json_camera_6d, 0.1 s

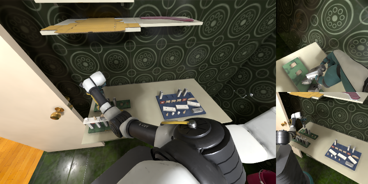R -302 -9 760, 0 69 72, -47 -64 61, 19, tips 16 23 124, 16 69 125, 7 45 63, -10 43 56, -22 42 51. Base. Head -38 46. Camera 764, 0 -69 -72
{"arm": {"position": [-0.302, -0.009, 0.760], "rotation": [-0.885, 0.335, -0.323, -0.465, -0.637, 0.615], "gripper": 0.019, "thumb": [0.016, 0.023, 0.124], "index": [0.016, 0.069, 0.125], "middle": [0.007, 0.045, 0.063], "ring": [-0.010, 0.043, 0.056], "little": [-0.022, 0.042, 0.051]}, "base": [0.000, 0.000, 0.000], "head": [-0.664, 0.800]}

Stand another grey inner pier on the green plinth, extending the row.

{"arm": {"position": [-0.327, 0.019, 0.782], "rotation": [-0.886, 0.332, -0.325, -0.465, -0.641, 0.611], "gripper": 0.004, "thumb": [0.018, 0.045, 0.118], "index": [0.018, 0.048, 0.119], "middle": [0.007, 0.044, 0.063], "ring": [-0.011, 0.043, 0.056], "little": [-0.021, 0.041, 0.052]}, "base": [0.000, 0.000, 0.000], "head": [-0.664, 0.800]}
